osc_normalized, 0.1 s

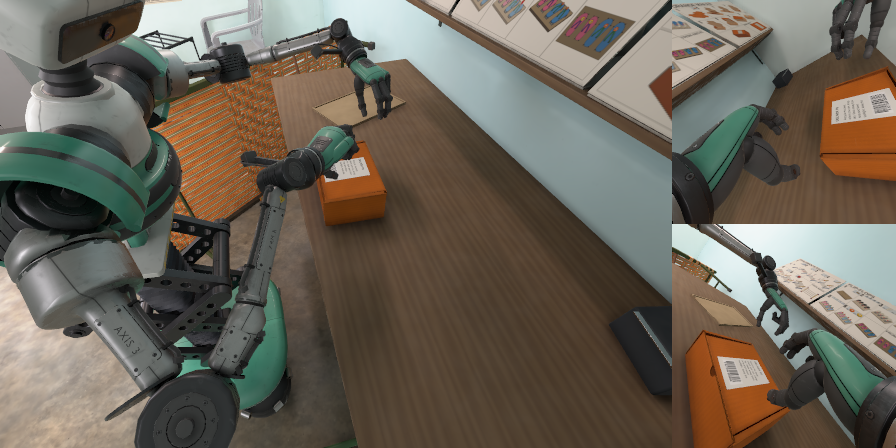R 482 -20 969, 45 39 -80, 54 60 59, 62, tips 15 9 124, 24 85 126, 6 85 125, -10 40 66, -22 39 60. L 624 169 956, 7 -32 -94, -38 86 -33, 59, tips 14 -10 124, 24 -84 125, 7 -84 125, -10 -40 66, -22 -39 59. Base. Camera 354 -552 1369, 13 65 -75, 97 -25 -4

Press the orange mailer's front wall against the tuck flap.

[0.102, -0.087, 0.019, 0.038, -0.025, -0.092, -0.74, 0.000, 0.000, 0.000, 0.000, 0.007, 0.001, 0.000, 0.008, 0.000, 0.000, 0.000, 0.000, 0.000, 0.000, 0.000, -0.008, 0.136, 0.010, -0.001, -0.024, 0.111, -0.72, 0.000, 0.008, -0.001, 0.000, -0.011, 0.000, 0.000, -0.011, 0.000, 0.000, 0.000, 0.000, 0.000, 0.000, 0.000, 0.000, 0.000, 0.000]
